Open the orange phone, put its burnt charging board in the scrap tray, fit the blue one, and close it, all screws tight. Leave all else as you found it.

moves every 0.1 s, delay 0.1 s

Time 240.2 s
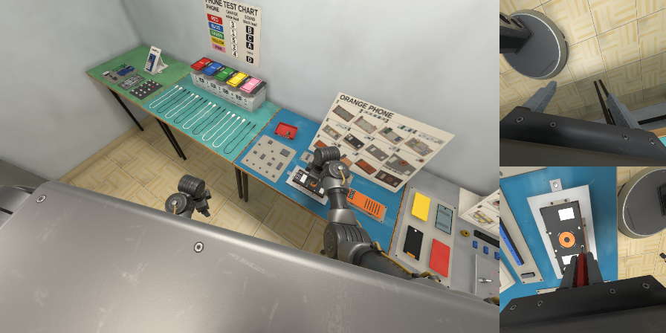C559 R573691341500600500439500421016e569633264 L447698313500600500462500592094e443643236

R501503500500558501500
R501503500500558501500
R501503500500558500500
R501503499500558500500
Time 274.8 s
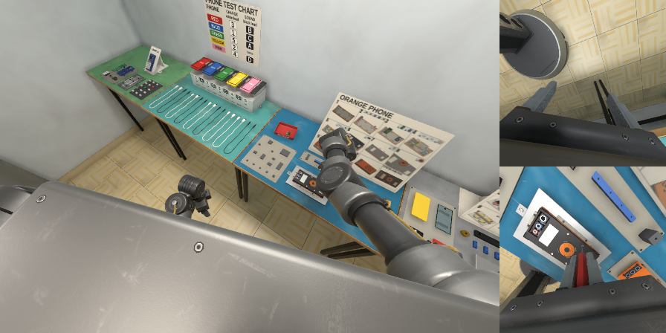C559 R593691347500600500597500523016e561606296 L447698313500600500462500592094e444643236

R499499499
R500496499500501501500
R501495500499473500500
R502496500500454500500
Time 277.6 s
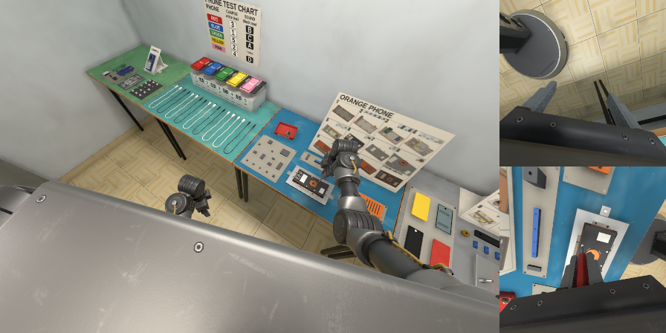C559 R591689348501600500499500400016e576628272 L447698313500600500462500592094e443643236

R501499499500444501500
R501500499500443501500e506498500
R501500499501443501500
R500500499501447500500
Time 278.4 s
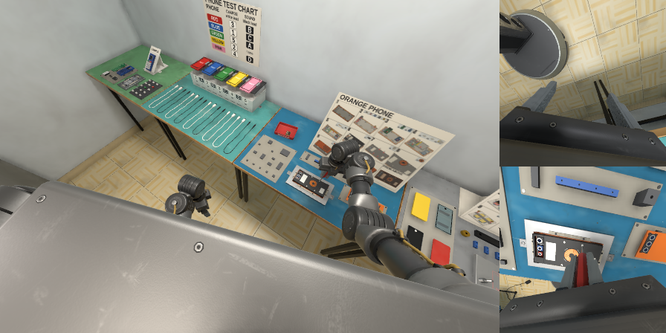C559 R592690347500600500599500484016e582626274 L447698312500600500462500592094e443643236

R500503499500500500500
hold
hold
hold
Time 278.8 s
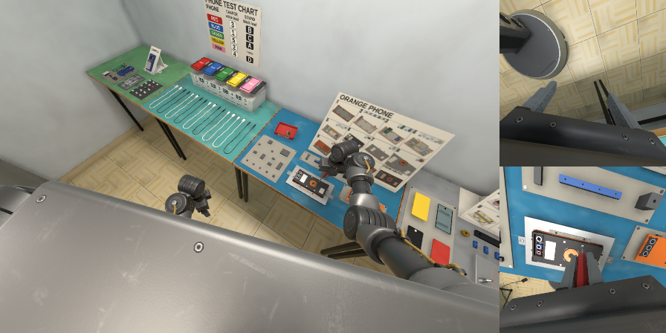C559 R592691347500600500599500486016e583625274 L447698313500600500462500592094e444643236

R499502500500522500500
R499502501500545500500
R498502501500555500500
R499502501500556500500
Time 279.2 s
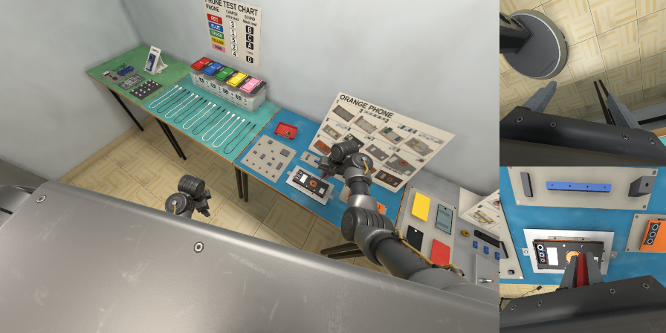C559 R592691347500600500590500457016e581626273 L447698313500600500462500592094e443643236

R499502501500556500500
R499502501500556501500
R499502501500556500500
R500502501500556500500
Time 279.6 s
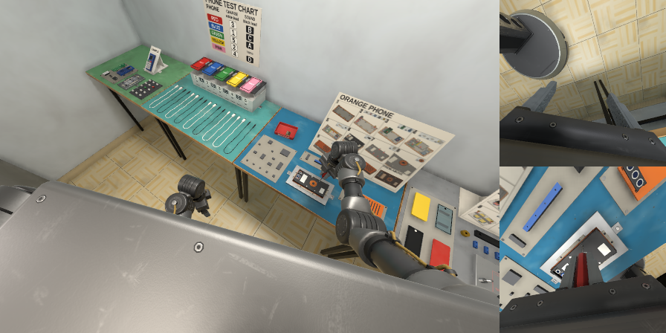C559 R592691348500600500533500406016e577628272 L447698313500600500462500592094e444643236

R500502501500556500500
R500502501500556501500e490496507
R501502501500557501500
R501502501500557500500
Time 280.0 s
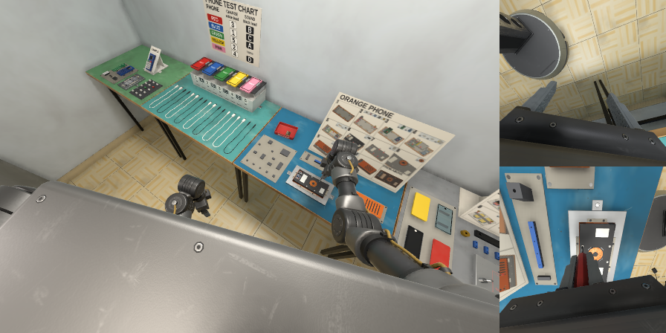C559 R592691348500600500455500411016e574627274 L447698313500600500462500592094e443643236

R501502501500556500500
R501502501500556500500
R501502500500556500500
R501502500500556500500e489487516
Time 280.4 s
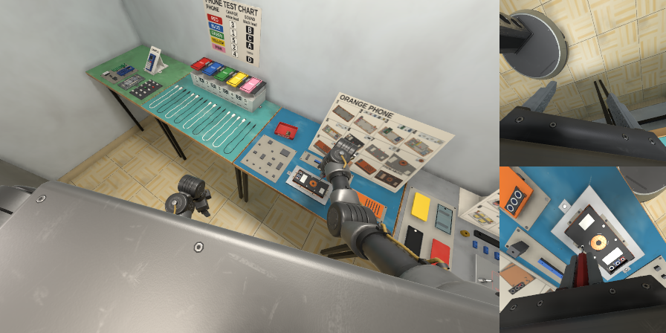C559 R592691349500600500405500470016e571624278 L447698313500600500462500592094e443643236

R501502499500556501500
R501503499500556500500
R501503499500556500500
R501503498500556500500
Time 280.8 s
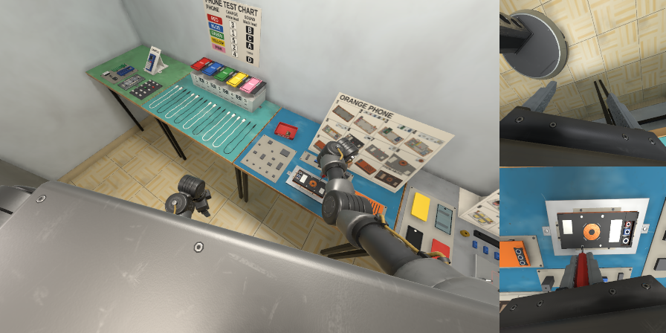C559 R593691349500600500412500548016e567619285 L447699313500600500462500592094e443643236

R501503498500556501500
R501503498500556501500
R500503498500556500500
R500503498500556500500
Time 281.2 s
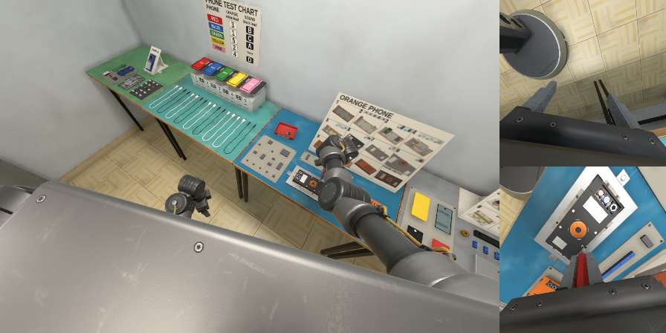C559 R593691348500600500473500596016e564613291 L447699313500600500462500592094e443643236

R500503498500556500500
R500503498500556500500
R499503498499556500500
R499503498500556501500
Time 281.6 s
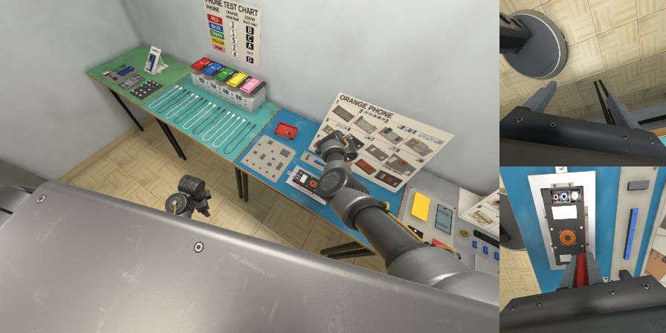C559 R593691348500600500551500586016e562608294 L447699313500600500462500592094e443643236

R499503498500556501500
R499503499500556500500
R498503499499555500500
R498502499499551500500
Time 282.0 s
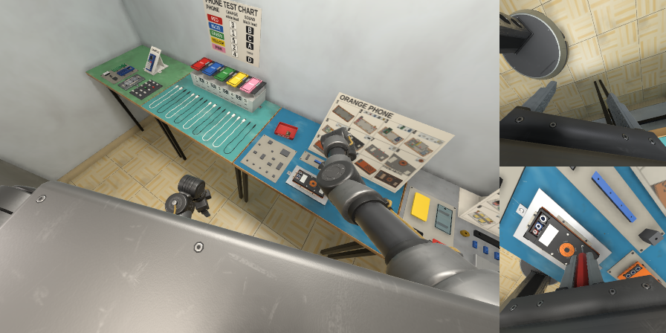C559 R593691348500600500597500524016e561605297 L447699313500600500462500592094e443643236

R499499499
R500496499500501501500
R501495499500474501500
R501496500500455500500
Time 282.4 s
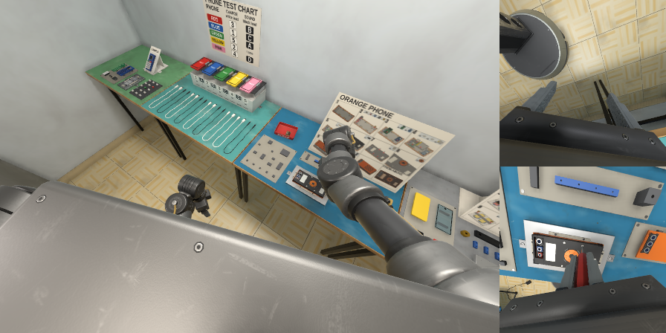C559 R592690347500600500599500483016e560602298 L447698312500600500462500592094e443643236

R501499500500446500500e502510493
R501500500500444500500
R502501500500443500500
R502500502501443501500
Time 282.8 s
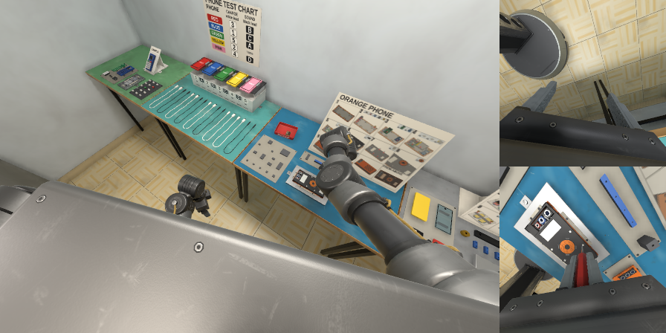C559 R593689347500600500585500553016e561606296 L447698312500600500462500592094e443643236

R501500501500443501500
R500500501500443500500
R500500501500443500500
R500500502501443500500
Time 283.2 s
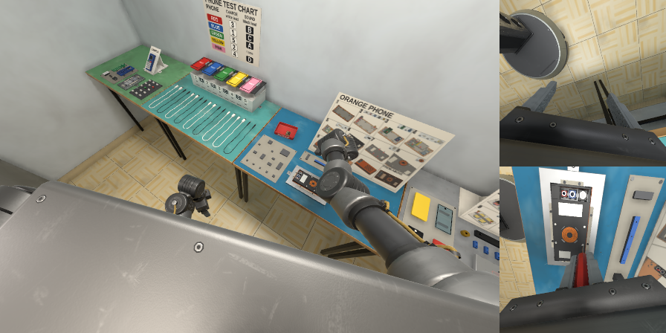C559 R593690348500600500518500598016e562609294 L447698312500600500462500592094e443643236

R500500501500444500500
R500500501500444500500e506515487
R499500501500444501500
R499500501500444501500
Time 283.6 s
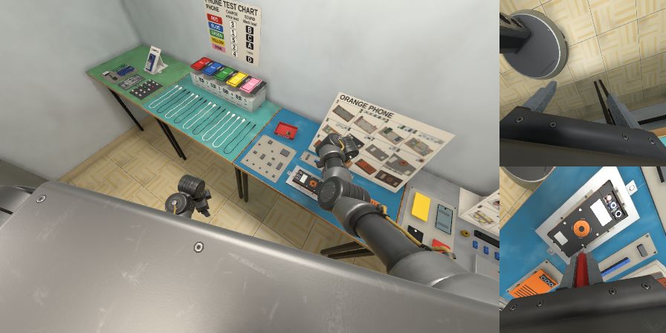C559 R593689348500600500440500580016e564614289 L447698312500600500462500592094e443643236

R499500501501444500500
R498501500501443500500
R498500500500443501500
R499499500500443500500
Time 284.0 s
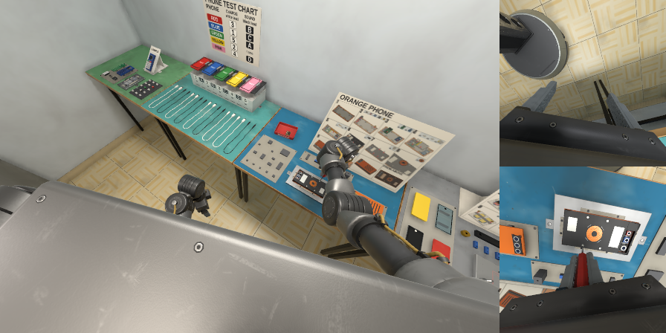C559 R592689349500600500400500510016e567621282 L447698312500600500462500592094e443643236

R499500500501444500500
R498501499501444501500
R499500499500444501500
R500500498500444500500
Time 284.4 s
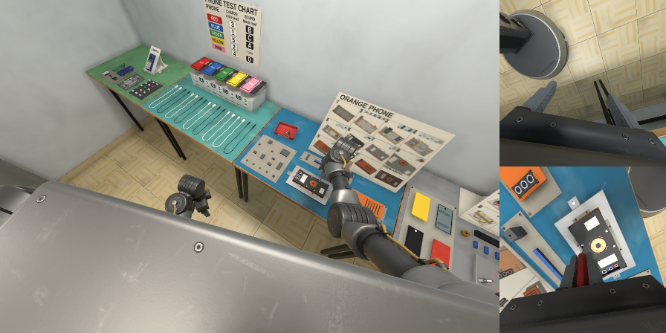C559 R591689348500600500426500433016e571626276 L447698312500600500462500592094e443643236

R500500499501444500500
R500500498501445501500
R500499499500444501500
R500500499500443500500
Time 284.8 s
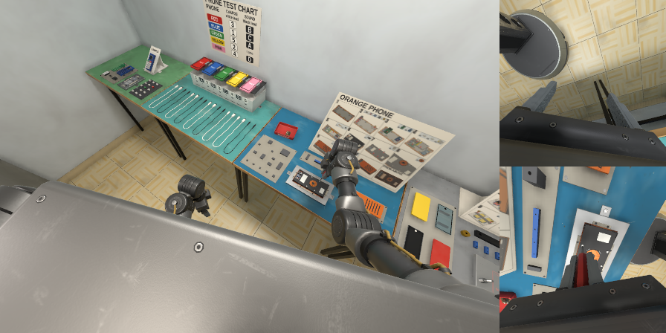C559 R591689348500600500499500400016e575628272 L447698312500600500462500592094e443643236

R501500499500444500500
R501500499500444501500
R501499499500444501500e505498501
R501500499500446501500
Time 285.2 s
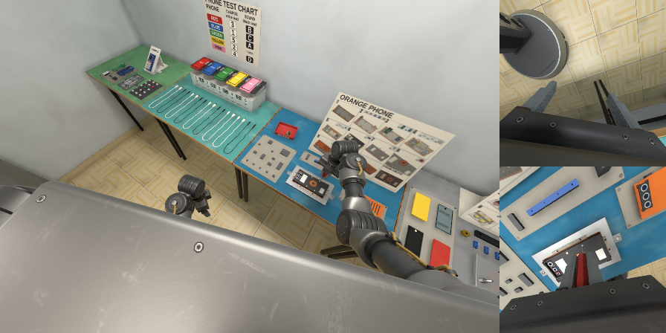C559 R592689347500600500573499431016e578628272 L447698312500600500462500592094e443643236

R500502499500460500500e509495504
R500503500500477500500
R500504499500491501500e508496503
R500504500
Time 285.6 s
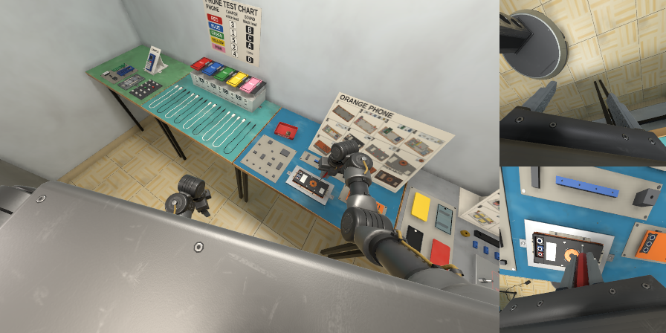C559 R592690347500600500599499483016e581626273 L447698312500600500462500592094e443643236

hold
R500502500500500500500
hold
hold
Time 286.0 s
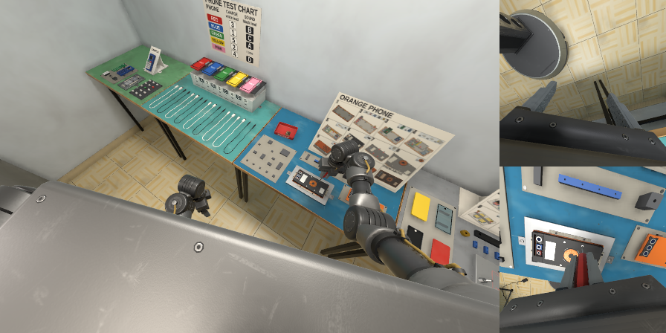C559 R592691347500600500599500486016e583625274 L447698313500600500462500592094e443643236

R499502500500523500500
R499502500500546500500
R499502501500556500500
R499502501500556501500
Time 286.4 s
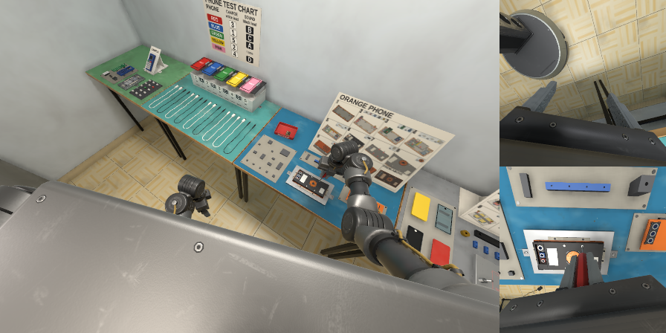C559 R592691347500600500590500456016e581627273 L447698313500600500462500592094e443643236

R499502501500557501500
R499502501500557500500
R499503501500557500500
R500503501500556501500
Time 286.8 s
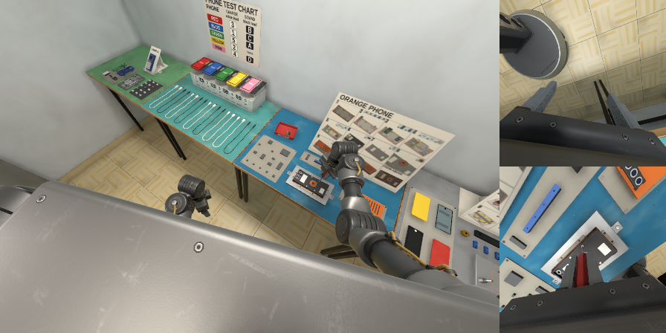C559 R592691348500600500530500405016e577628272 L447698313500600500462500592094e443643236

R500503501500557501500
R500503502500557501500
R500503501500557500500e490495509
R501503501500557500500
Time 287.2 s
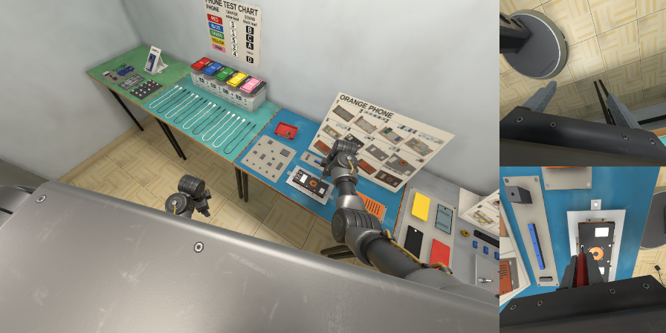C559 R592691348500600500451500413016e574627274 L447698313500600500462500592094e443643236

R501503501500557500500
R501503501500557501500
R501503500500556501500
R502503500501557501500
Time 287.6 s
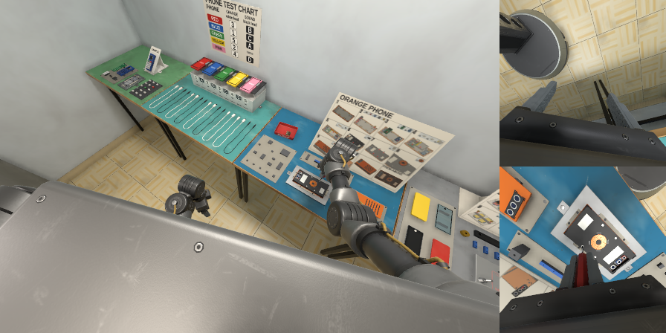C559 R592691349500600499403500475016e571624279 L447698313500600500462500592094e444643236

R501503499500557500500
R501503499500558500500e488485518
R501503499500557500500
R501503499500557500500
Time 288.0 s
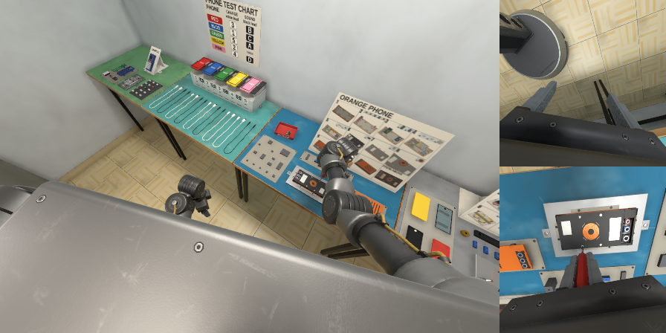C559 R593691349500600500415500553016e567618285 L447698313500600500462500592094e444643236

R501503498500557500500
R501503498500557500500
R500503498500557500500
R500503498500557500500
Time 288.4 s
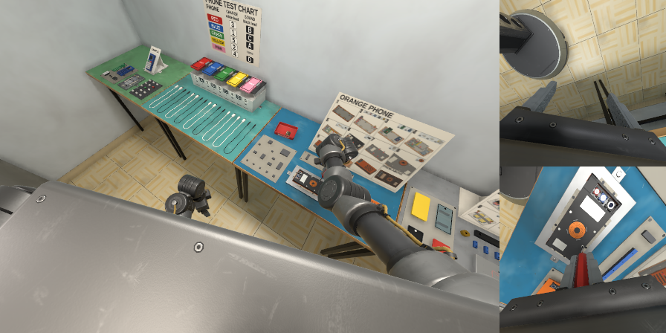C559 R593691348500600500481500598016e564612292 L447698313500600500462500592094e444643236

R500503498500557500500
R499503498500557500500
R499503498500556500500
R499503498500557500500
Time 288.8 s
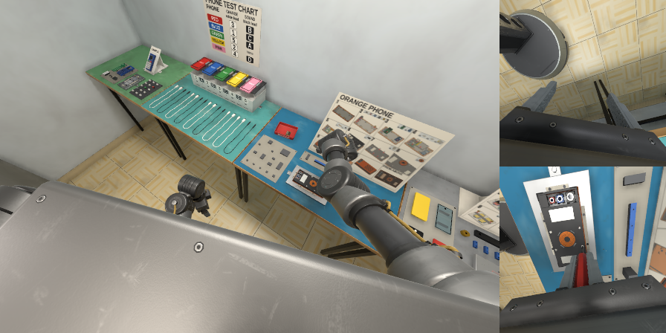C559 R593691348500600500558500581016e562607295 L447698313500600500462500592094e444643236

R499503499500557500500
R498503499499555500500
R499503499500544500500
R499503499500532500500
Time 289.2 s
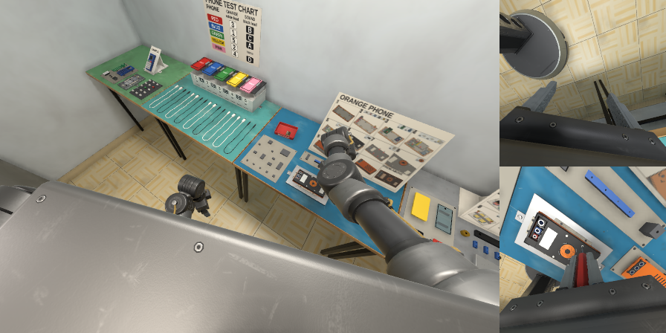C559 R593691348500600500599500515016e562604298 L447698313500600500462500592094e444643236

R499503499500522501500
R499503499500515500500
R499503499500511500500
R500503499500509500500
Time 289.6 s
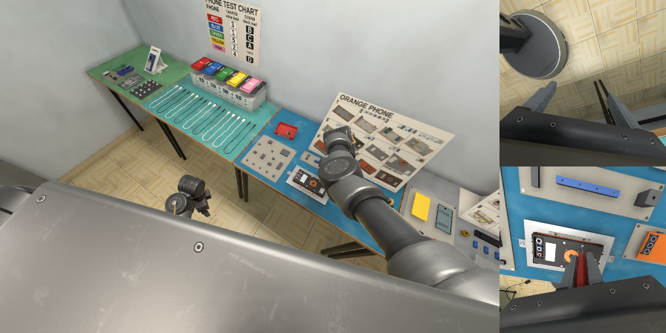C559 R592691348500600500598500480016e561602299 L447698313500600500462500592094e444643236

R500503499500508501500
R500500500500499500500
R500500500
hold
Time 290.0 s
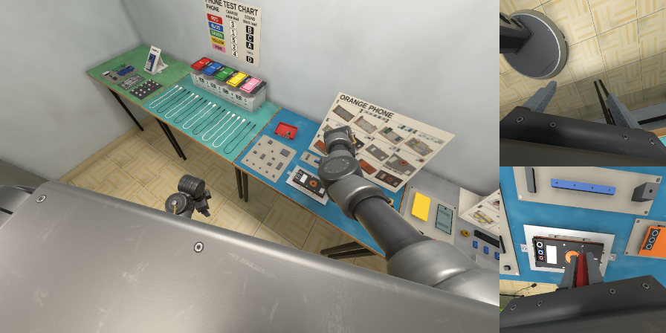C559 R592691348500600500597500476016e560602299 L447698313500600500462500592094e443643236

hold
hold
hold
Re501507495
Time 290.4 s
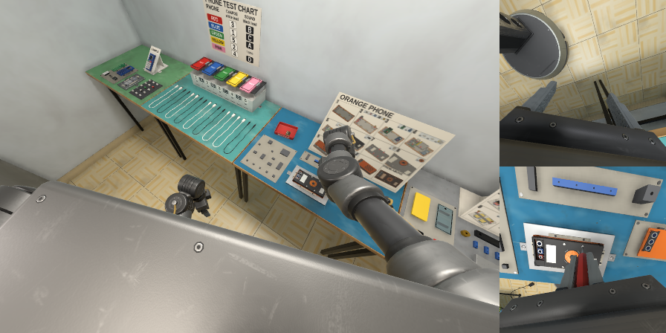C559 R592691347500600500597500477016e560602299 L447698312500600500462500592094e443643236

Re501513491
Re501514490
Re501514490
Re502514490
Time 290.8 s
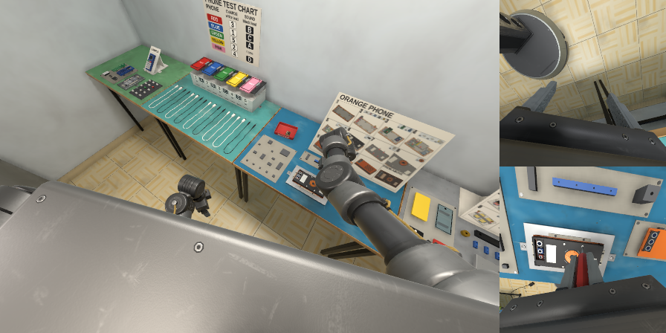C559 R592691347500600500597500477016e560606296 L447698312500600500462500592094e443643236

R501501500e503514489
Re504514488
Re505515487
Re505515486
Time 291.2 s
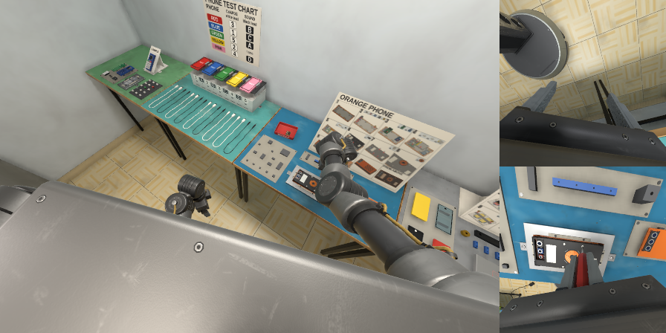C559 R592691347500600500597500476016e562612291 L447698312500600500462500592094e444643236

Re506515485
R500500501e507515485
Re507515485
R501498500501498499500e507512487
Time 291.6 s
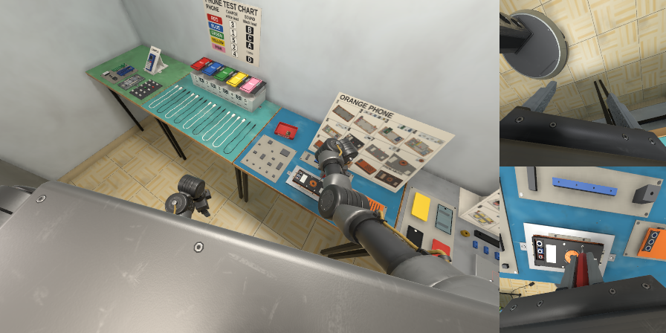C559 R592691347500600500597500476016e565618286 L447698313500600500462500592094e443643236

R501495499501495500500e506509489
R500491499500495500500e506505493
R500489499
R500490500
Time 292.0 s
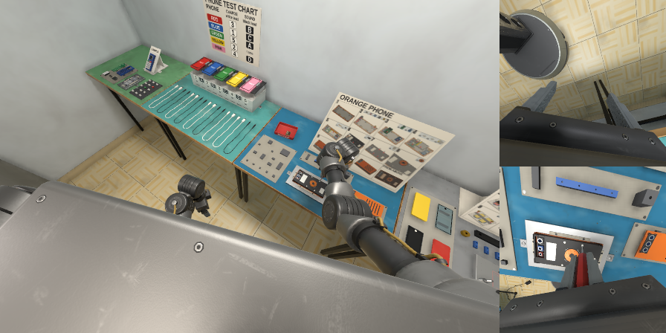C559 R592689347500600500598500482016e567622281 L447698312500600500462500592094e443643236

R500494500
R500497500
hold
hold
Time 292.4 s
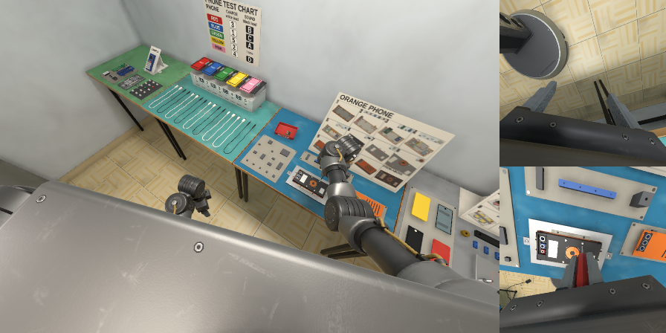C559 R592686347500600500598500482016e569622281 L447698312500600500462500592094e443643236

hold
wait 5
B502500500
B511500502
B526500505
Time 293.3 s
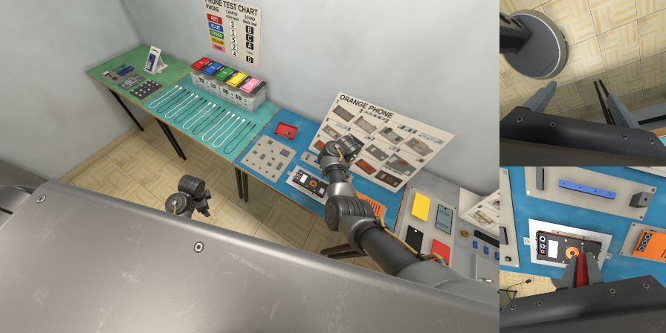C559 R592686347500600500598500482016e569622281 L447698313500600500462500592094e443643236

B537500508
B538500508
B527500506
hold
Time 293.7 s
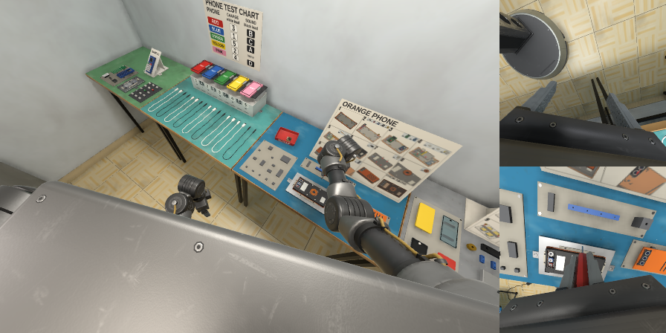C560 R592686347500600500598500482016e568622280 L447698312500600500462500592094e443643235

hold
hold
R499496494
hold
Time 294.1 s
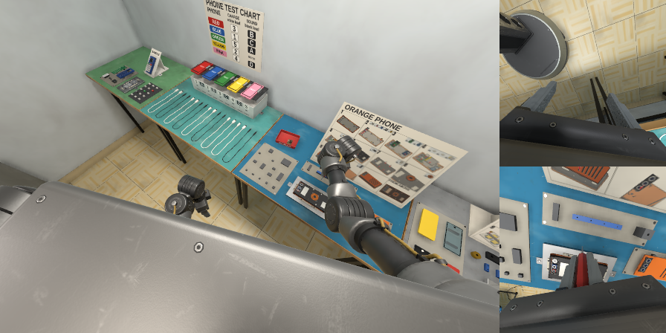C559 R592686347500600500598500482016e569622282 L447698313500600500462500592094e444643237

hold
hold
hold
hold
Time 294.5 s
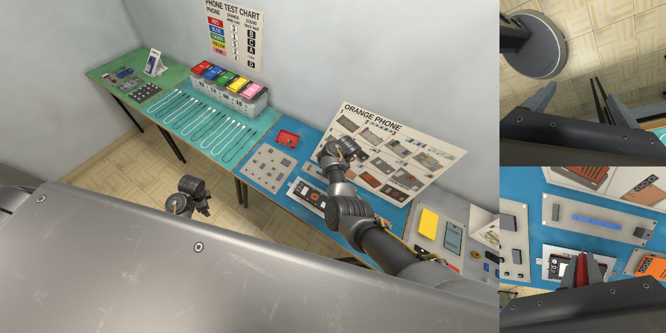C560 R592687346500600500598500482016e568622279 L447699312500600500462500592094e443643234

hold
R508500499500492500500
R517501498500481500500
R528500494500470500500
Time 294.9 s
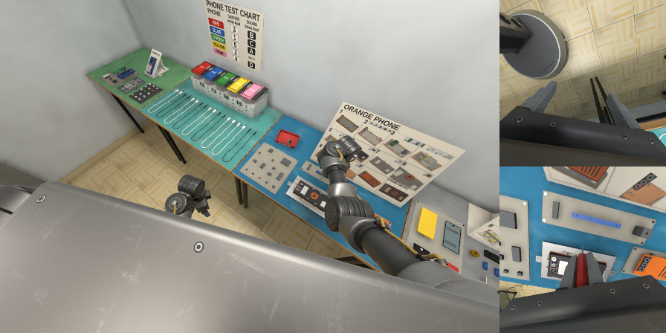C559 R593686347500600500599500486016e570622281 L447698313500600500462500592094e444643236

R536498490500461500500
R542497489500455500500
R544498490500452500500
R545499490500450500500
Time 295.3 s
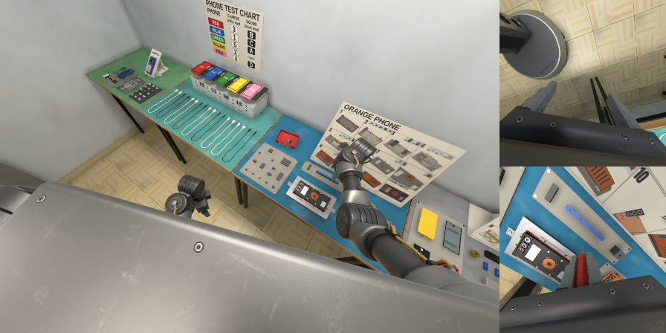C559 R607685344500600500592500539016e579625276 L447698313500600500462500592094e443643236

R544499491500451501500
R538499491500457500500
R532498492501465500500
R520501494501477500500
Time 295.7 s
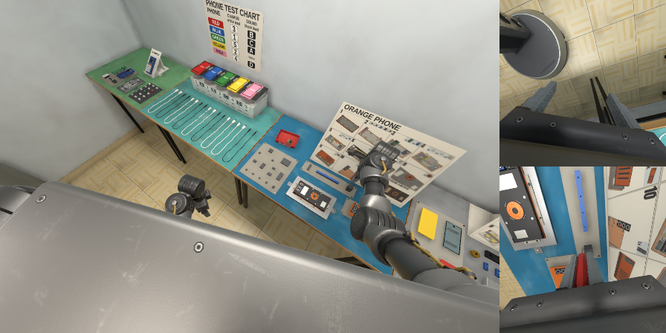C559 R625685340500600500546500589016e588625272 L447698312500600500462500592094e443643236

R511503498500487500500
R503504500
R501501500
hold
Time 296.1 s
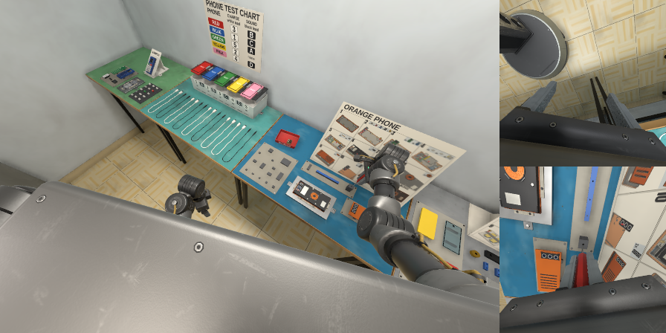C559 R631686338500600500524500597016e592624272 L447698312500600500462500592094e443643236

hold
hold
hold
hold
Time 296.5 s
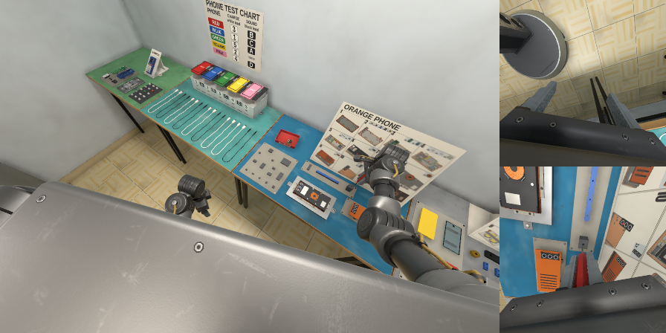C559 R631686338500600500524500597016e592624272 L447698312500600500462500592094e443643236

R500501501
R500502501
R500503501500499500500
R500504501
R500504501
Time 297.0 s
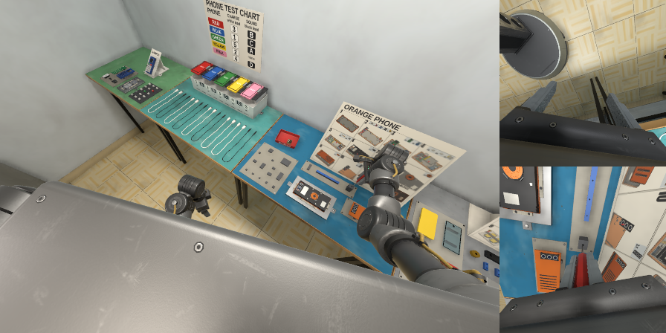C559 R631687338500600500524500597016e592624272 L447698312500600500462500592094e443643236

R499505500
R500504500
R500502500
hold
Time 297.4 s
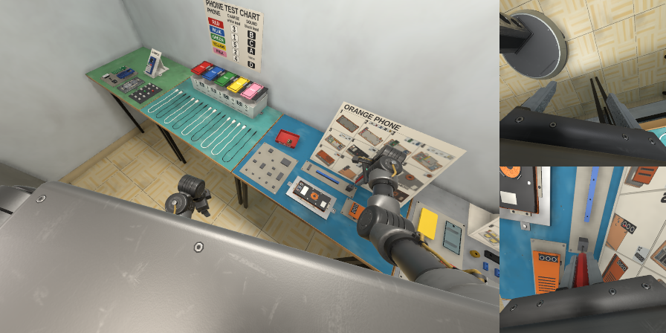C559 R631689338500600500524500597016e592623272 L447698312500600500462500592094e443643236

hold
R500506500
R500512500
R500516500
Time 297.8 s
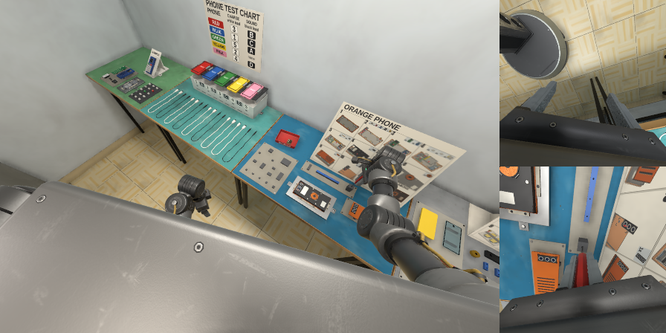C559 R631691339500600500524500597016e592623273 L447698312500600500462500592094e443643236

R500515500
R500512499
R500508500
R500504500
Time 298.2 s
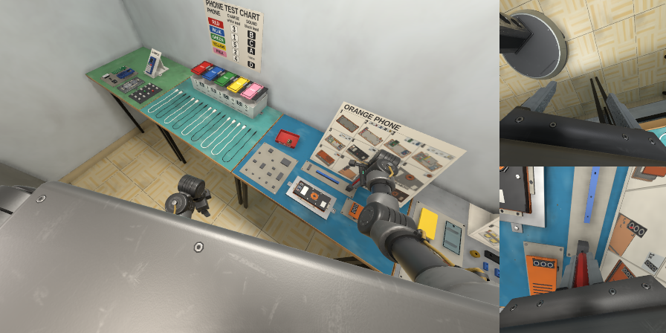C559 R631696338500600500524500597016e592622274 L447698312500600500462500592094e443643236

R500501500
hold
hold
R500500500500500500534
hold
